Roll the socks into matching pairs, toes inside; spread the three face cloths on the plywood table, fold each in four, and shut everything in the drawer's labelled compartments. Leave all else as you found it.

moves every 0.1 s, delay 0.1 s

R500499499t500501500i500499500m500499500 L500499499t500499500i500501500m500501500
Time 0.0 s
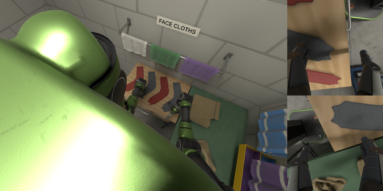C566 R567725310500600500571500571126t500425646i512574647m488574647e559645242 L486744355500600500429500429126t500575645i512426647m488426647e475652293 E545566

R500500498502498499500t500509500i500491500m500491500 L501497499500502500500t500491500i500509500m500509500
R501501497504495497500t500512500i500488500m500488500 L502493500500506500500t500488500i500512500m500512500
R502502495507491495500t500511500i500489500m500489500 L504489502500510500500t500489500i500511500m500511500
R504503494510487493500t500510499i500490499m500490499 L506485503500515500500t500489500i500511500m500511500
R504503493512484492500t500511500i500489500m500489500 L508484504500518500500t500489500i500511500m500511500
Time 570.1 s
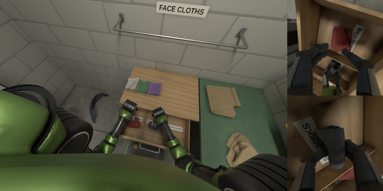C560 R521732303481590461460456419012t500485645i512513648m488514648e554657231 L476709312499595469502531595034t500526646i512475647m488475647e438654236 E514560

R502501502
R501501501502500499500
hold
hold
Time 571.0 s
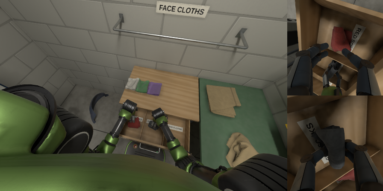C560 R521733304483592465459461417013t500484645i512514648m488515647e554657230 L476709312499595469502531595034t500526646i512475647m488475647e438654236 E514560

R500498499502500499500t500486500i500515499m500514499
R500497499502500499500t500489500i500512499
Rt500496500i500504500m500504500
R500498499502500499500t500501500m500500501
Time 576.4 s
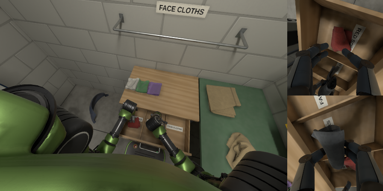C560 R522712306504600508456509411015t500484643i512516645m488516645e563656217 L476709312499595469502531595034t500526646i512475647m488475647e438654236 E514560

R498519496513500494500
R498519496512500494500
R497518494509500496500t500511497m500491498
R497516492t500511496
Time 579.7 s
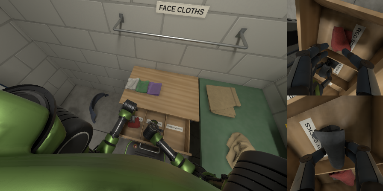C560 R517729295501600502456502410014t500485644i512515646m488516646e566655217 L476709312499595469502531595034t500526646i512475647m488475647e438654236 E514560

R499498498487500507500
R499498498485500507500
R499498499484500508500
R500499499484500508500
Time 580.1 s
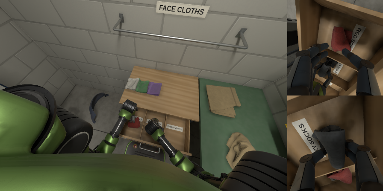C560 R516728294493599487456485411014t500485643i512516646m488516646e564656217 L476709312499595469502531595034t500526646i512475647m488475647e438654236 E514560

R500499500484500508500
R501500501485500508500
R501500502484500507500
R502500503484500507500
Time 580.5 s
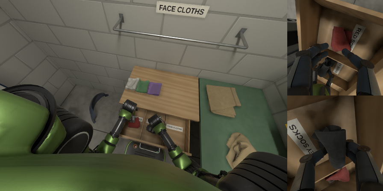C560 R516728294484594469458465416014t500485643i512516646m488516646e559656221 L476709312499595469502531595034t500526646i512475647m488475647e438654236 E514560

R502500503484500508500
R502500503485500508500
R502500504486500507500t500511496
R503500505489500505500
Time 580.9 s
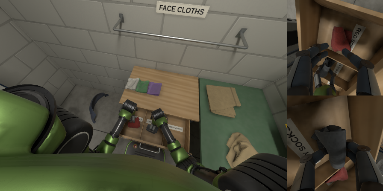C560 R517728294476585452462447424013t500486643i512516646m488516646e555657228 L476709312499595469502531595034t500526646i512475647m488475647e438654236 E514560

R504501506
R505502508499500501500
R506503510502500499500
R505504511505500498500
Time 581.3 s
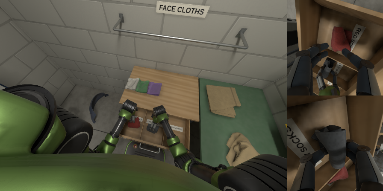C560 R518729297474580447464441428013t500486643i512516646m488516646e553657233 L476709312499595469502531595034t500526646i512475647m488475647e438654235 E514560

R505504510507500496500
R504504508509500496500
R504504507509500495500
R503503505508500496500
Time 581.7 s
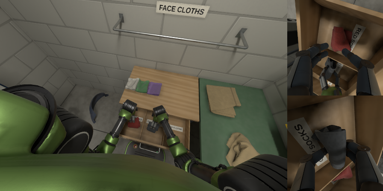C560 R520730300477585452462447424013t500486643i512516646m488516646e553657233 L476709312499595469502531595034t500526646i512475647m488475647e438654235 E514560

R503502504506500497500
hold
hold
R500500500501500500500
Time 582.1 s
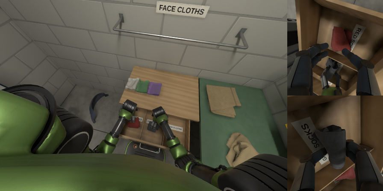C560 R521731302480589459461454420014t500486643i512516646m488516646e554657232 L476709312499595469502531595034t500526646i512475647m488475647e438654236 E514560

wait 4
R500499499501500499500t500508497i500493497m500492497
R500499499502500499500t500493501i500506500m500506500
R500498500503500499500t500476503i500522501m500522501
R501498500503500499500t500471502i500526500m500526500
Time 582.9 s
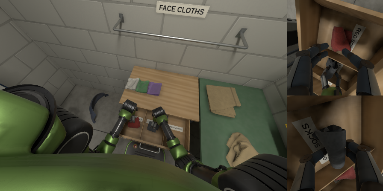C560 R521731302480589460460455420014t500485643i512516646m488517646e554657231 L476709312499595469502531595034t500526646i512475647m488475647e438654236 E514560

R501498500503500499500t500472501i500524500m500525500
R500498500503500499500t500486499i500513499m500513499
R500498500503500498500t500496500i500505500m500504500
hold
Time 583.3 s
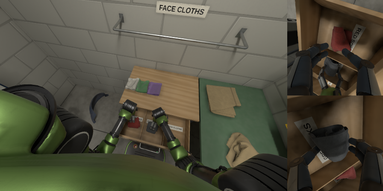C560 R521731303481591463460459418073t500454646i512543647m488544647e554657230 L476709312499595469502531595034t500526646i512475647m488475647e438654236 E514560

R501498500502500498500m500499500
R501498500503500499500
R501498500503500499500
R500499500503500499500
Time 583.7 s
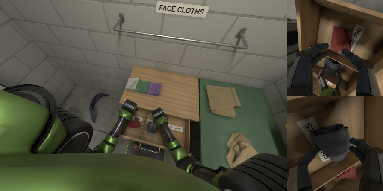C560 R521731303483592466459462417073t500455646i512544647m488544647e555657229 L476709312499595469502531595034t500526646i512475647m488475647e438654236 E514560

R500498500503500499500
R500498500503500499500
R500498500503500499500
R500499500503500498500
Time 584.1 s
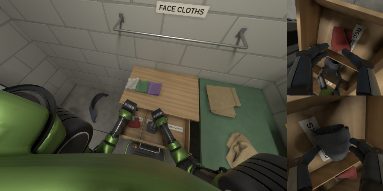C560 R521730303484594469459465416072t500455646i512544647m488544647e555657228 L476709312499595469502531595034t500526646i512475647m488475647e438654236 E514560

R501499500
R501498500503500498500
hold
R500498500503500499500
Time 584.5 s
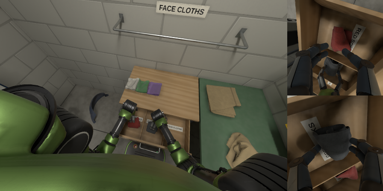C560 R521730304486595472458468415072t500455646i512544647m488544647e556657227 L476709312499595469502531595034t500526646i512475647m488475647e438654236 E514560

hold
hold
hold
R501496499 L500497499
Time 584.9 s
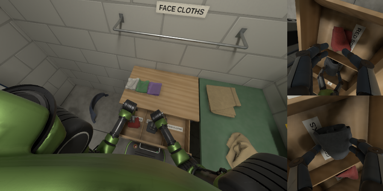C560 R521730304487596474458471414072t500455646i512544647m488544647e556657226 L476709312499595469502531595034t500526646i512475647m488475647e438654236 E514560

R501492499501500499500 L500494500501500500500
R501485499502500499500 L500489500
R501480500503500498500 L499486500502499499500
R501475501503500498500 L499483501502499499500
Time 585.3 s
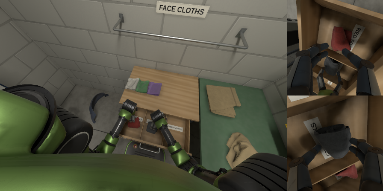C560 R522727304488596475458472414072t500455646i512544647m488544647e556657225 L476707312499595470502530595034t500526646i512475647m488475647e438654235 E514560

R500472502503500498500 L499482502503498499500
R500467502504499498500 L498481504503497500500
R500463503505499498500 L496479506504496500500
R500458504505498498500 L492477509505495500500
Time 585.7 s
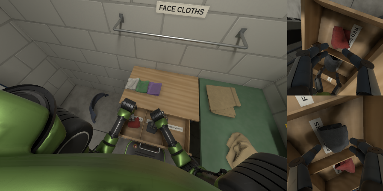C560 R522718305490597479457476413072t500455646i512544647m488544647e557657224 L475702313500596472500528596034t500526646i512475647m488475647e438654235 E514560

R499454505506498497500 L488475512505494500500
R499453507506498497500 L483475516505493501500
R499455509507498497500 L481476520505492501500
R498462512507498497500 L479478523506492501500
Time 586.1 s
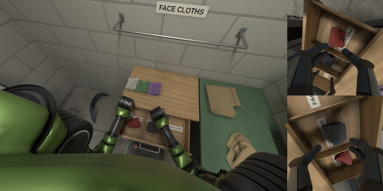C560 R522706307493598484458483411072t500455646i512544647m488544647e558657224 L473695317502597477495523597034t500526646i512475647m488475647e439654235 E514560

R498470517507499496500 L478480526507491501500
R497477527507499496500 L474482531508491502500
R495481538508499496500 L471484536508490502500
R494485549508498497500 L468485542509490503500
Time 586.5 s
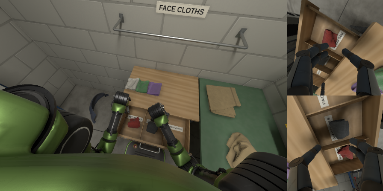C560 R521693313497600493460493409072t500455646i512544647m488544647e556657227 L465687326503599485484515597034t500526646i512475647m488475647e443655238 E514560

R494487557508498497500 L467487546509490503500
R494489561508498496500 L467488547509490503500
R495490561509499496500 L468490546509490503500
R496494557509498496500 L470493543509491503500
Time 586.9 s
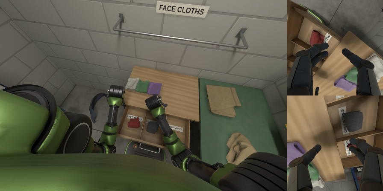C560 R519688331501600502461502408072t500455646i512544647m488544647e549656240 L454683342501600495472505596034t500526646i512475647m488475647e447656247 E514560

R497497552509498497500 L474496539509492503500
R498501546509498497500 L478499536509494503500
R499504543509498497500 L481501533509496504500
R501508538509498497500 L484503530508497504500
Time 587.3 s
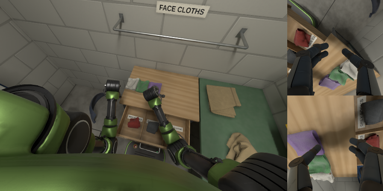C560 R521684354505599511463512408072t500455646i512544647m488544647e547651256 L447678361499600505463495593034t500526646i512475647m488475647e450654261 E514560

R501510534508498498500 L487504526508498503500
R501510526506499498500 L490505520506499502500
R501508519505499499500 L493504514505499502500
R501504511
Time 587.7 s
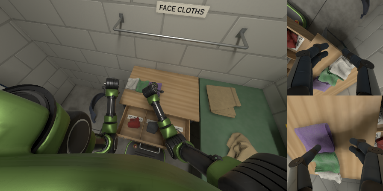C560 R521687367508598520466521409072t500455646i512544647m488544647e545649261 L442680370495599513461486591034t500526646i512475647m488475647e450654265 E514560

hold
R501500500 L500500500
hold
hold
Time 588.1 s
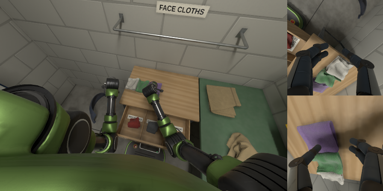C560 R521689370508597522466524409072t500455646i512544647m488544647e545648263 L441681373494599515461483590034t500526646i512475647m488475647e450654265 E514560

L501499499
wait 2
L501498499
hold
L501498499
R501499499
hold
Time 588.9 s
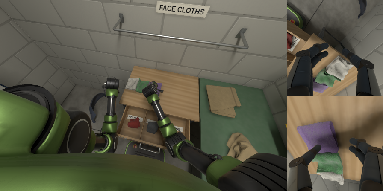C560 R521689370508597523466524409072t500455646i512544647m488544647e545648262 L441680373494599515461483590034t500526646i512475647m488475647e450654265 E514560

hold
R501501500t500508500i500492500m500492500
R501504502501500499500t500512500i500488500m500488500
R502507504t500512500i500488500m500488500
R502509506t500511500i500488500m500489500
R502510506501500500500t500504499i500497499m500497499
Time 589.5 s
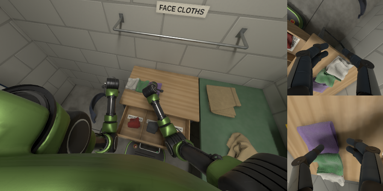C561 R519693366509597523467525409053t500464646i512535647m488534647e542651258 L439683368494599515460483590034t500526646i512475647m488475647e448657260 E514560

R502510505t500503500i500497500m500497500
R502510505501500500500t500504499i500497499m500497499
R502510504t500510498i500492499m500492499
R501510503501500500500t500502500i500499500m500499500
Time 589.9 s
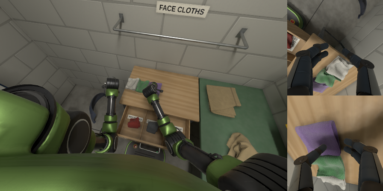C560 R522694373509597524467525409042t500470645i512530646m488529646e544648264 L441680373494599515461483590034t500526646i512475647m488475647e450654265 E514560

R501509502t500506499i500495500m500495500
R501508501t500496501i500501501m500502501
R501508501t500497501
R501508501
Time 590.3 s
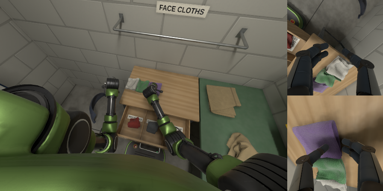C560 R522697374509597524467526409033t500476645i512525646m488525646e544647265 L441680373494599515461483590034t500526646i512475647m488475647e450654265 E514560

R501508500m500501500
R501507500i500501500
R501506499
R501504499
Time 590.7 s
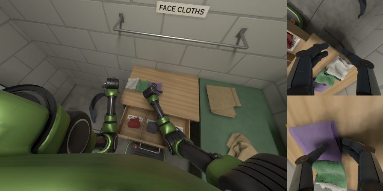C560 R522700375509597524466526409037t500472646i512526647m488527647e544647265 L441680373494599515461483590034t500526646i512475647m488475647e450654265 E514560

R501503499
hold
hold
R500500499
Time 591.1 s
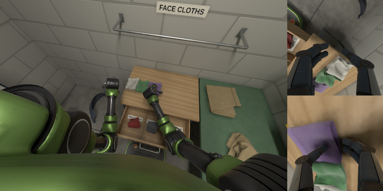C560 R523701375509597524467526409038t500472646i512527647m488527647e544647265 L441680373494599515461483590034t500526646i512475647m488475647e450654265 E514560

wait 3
R501499501t500505500i500495500m500495500
R501499502
R501500503t500505500i500495500m500495500
R501501503t500505500i500495500m500495500
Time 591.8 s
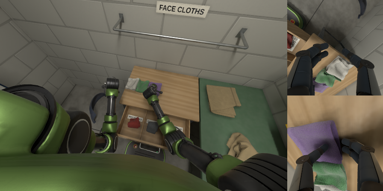C561 R520704370509596525467526409032t500475646i512524647m488524647e542650261 L439683368494599515460483590034t500526646i512475647m488475647e448657260 E514560

R502501503t500505500i500495500m500495500
R502501503t500505500i500495500m500495500
R502501503t500506500i500495500m500495500
R502502503t500506500i500495500m500495500
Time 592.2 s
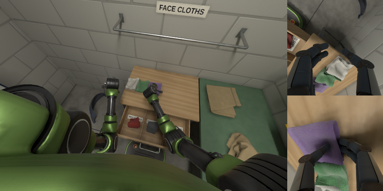C560 R523702376509597524466526409023t500479646i512519647m488519647e544647267 L441680373494599516461483590034t500526646i512475647m488475647e450654265 E514560

R502502503t500506500i500494500m500495500
R502502502t500506500i500494500m500494500
R501502501t500506500i500494500m500494500 L501499499
Rt500507499i500494499m500494499
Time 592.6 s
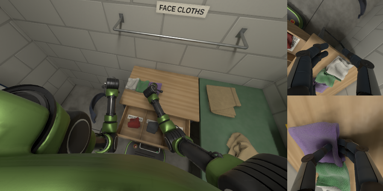C561 R521705373509596525467526409012t500485646i512514647m488514647e541649263 L439683368494599516460483590034t500526646i512475647m488475647e448657260 E514560

Rt500501499i500493499m500493499
Ri500493499m500493499
Ri500493499
Ri500493499m500493499
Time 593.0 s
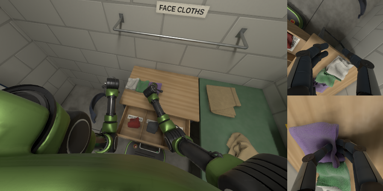C560 R521705373509596525467526409009t500485646i512510647m488511647e541649263 L439683368494599516460483590034t500526646i512475647m488475647e448657261 E514560

Ri500493499m500493499
Rt500503499i500493499m500493499
Rt500503499i500498499m500495499
Rt500510496i500492496m500492496
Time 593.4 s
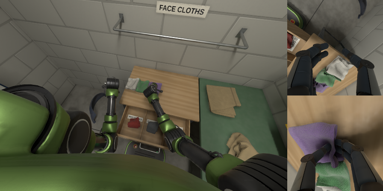C560 R521705373509596525467526409008t500482647i512506648m488507648e541649263 L439683368494599516460483590034t500526646i512475647m488475647e448657261 E514560

Rt500518493i500487494m500487494
Rt500523489i500483491m500483491
hold
Rt500522490i500484492
hold
R501501499
R501498499
R502495499499501500500
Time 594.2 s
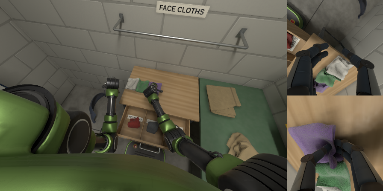C561 R521705373509596525467526409004t500484646i512505647m488506647e541649263 L439683368494599516460483590034t500526646i512475647m488475647e448657260 E514560

R502491498499501501500
R502488499498500501500
R502485499
R502484499498500501500
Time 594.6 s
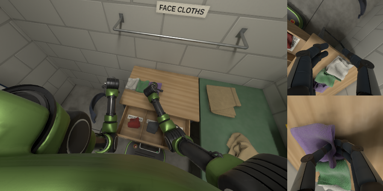C560 R524700378509597523466525409004t500484646i512505647m488506647e544646268 L441680373494599515461483590034t500526646i512475647m488475647e450654265 E514560

R502484499
R501486499
R501489499499500500500
R501492499
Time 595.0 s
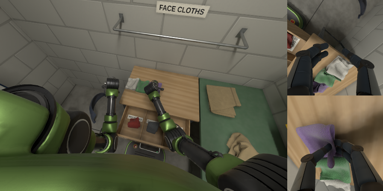C560 R524695378508597522466523409004t500484646i512505647m488506647e544646269 L441680373494599516461483590034t500526646i512475647m488475647e450654265 E514560

R501494499
hold
hold
hold
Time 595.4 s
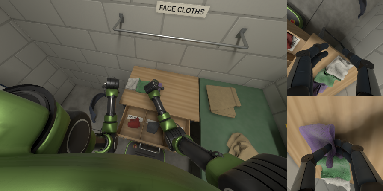C560 R524693378508597521466522409004t500484646i512505647m488506647e544646269 L441680373494599515461483590034t500526646i512475647m488475647e450654265 E514560

hold
R501495499499500501500
R501490499
R502483500498500501500
R503479500497500501500
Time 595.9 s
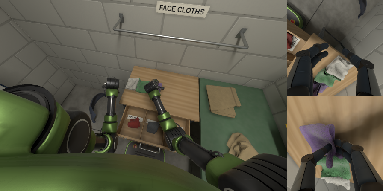C560 R524692378507598520466521409004t500484646i512505647m488506647e544645269 L441680373494599515461483590034t500526646i512475647m488475647e450654265 E514560

R504476500496500502500
R504476499496500502500
R505476498496500502500
R506477497496500501500
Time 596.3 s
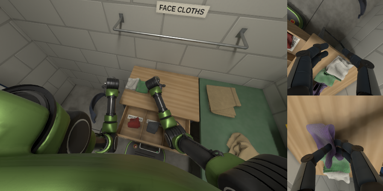C560 R525685378506598516465517408004t500484646i512505647m488506647e544644272 L441680373494599515461483590034t500526646i512475647m488475647e450654265 E514560

R508477496496501501500
R509477493496501501500
R512478489496502501500
R514479486497502502500
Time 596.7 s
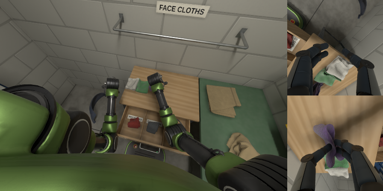C560 R527677377504599512465513407004t500484645i512505647m488506647e544643274 L441680373494599515461483590034t500526646i512475647m488475647e450654265 E514560

R516480483497502502500
R516482483497501501500
R513485485497501501500
R510489488
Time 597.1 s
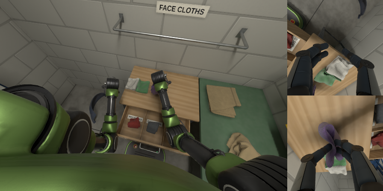C560 R532671372503600508463509408004t500485645i512505647m488506647e546644273 L441680373494599515461483590034t500526646i512475647m488475647e450654265 E514560

R507493492
hold
hold
hold
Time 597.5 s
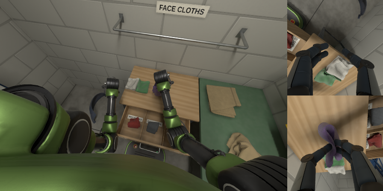C560 R534668369502600506462507408004t500485645i512505647m488506647e547645272 L441680373494599515461483590034t500526646i512475647m488475647e450654265 E514560

hold
hold
hold
hold
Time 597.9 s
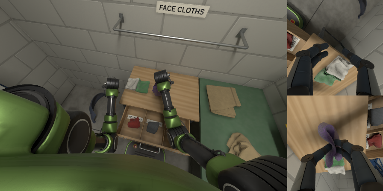C560 R535668369502600506462507408004t500485645i512505647m488506647e547645272 L441680373494599515461483590034t500526646i512475647m488475647e450654265 E514560

hold
hold
hold
hold
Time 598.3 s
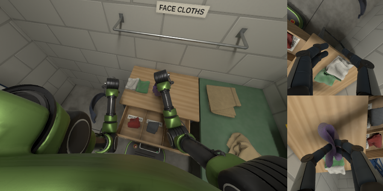C560 R535668369502600506462507408004t500485645i512505647m488506647e547645272 L441680373494599515461483590034t500526646i512475647m488475647e450654265 E514560

hold
hold
R506499495500501500500
R514497491
